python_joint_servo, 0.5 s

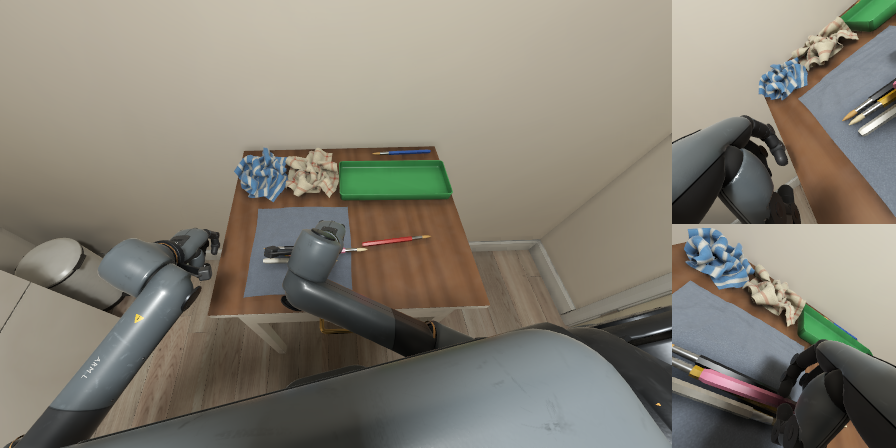R joints 2 15 -52 113 -26 -95 76, 432 -60 840, 0 -1 -100, 90 -44 0, 0, tips 17 33 108, 25 55 109, 6 45 65, -14 43 58. L joints -9 42 -26 129 13 -66 33, 456 210 861, 0 1 -100, -98 18 0, 12, tips 18 -27 107, 26 -66 109, 6 -44 75, -13 -40 66. Torso joints 695. Base. Head -13 56. Camera 119 -15 1437, 54 -12 -83, -22 -98 0
right.servo_j([0.042, 0.256, -0.915, 1.970, -0.451, -1.665, 1.327])
right.gripper.move(0.000)
right.move_thumb(0.017, 0.033, 0.108)
right.move_index(0.025, 0.055, 0.109)
right.move_middle(0.006, 0.045, 0.065)
right.move_ring(-0.014, 0.043, 0.058)
left.servo_j([-0.155, 0.740, -0.458, 2.259, 0.227, -1.155, 0.578])
left.gripper.move(0.012)
left.move_thumb(0.018, -0.027, 0.107)
left.move_index(0.026, -0.066, 0.109)
left.move_middle(0.006, -0.044, 0.075)
left.move_ring(-0.013, -0.040, 0.066)
torso.move(0.695)
base.move(0.000, 0.000, 0.000)
head.move(-0.223, 0.985)

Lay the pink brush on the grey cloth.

right.servo_j([0.135, 0.115, -0.969, 1.788, -0.471, -1.683, 1.405])
right.move_thumb(0.017, 0.037, 0.106)
right.move_index(0.025, 0.051, 0.107)
right.move_ring(-0.013, 0.043, 0.057)
left.servo_j([-0.155, 0.739, -0.458, 2.260, 0.226, -1.155, 0.579])
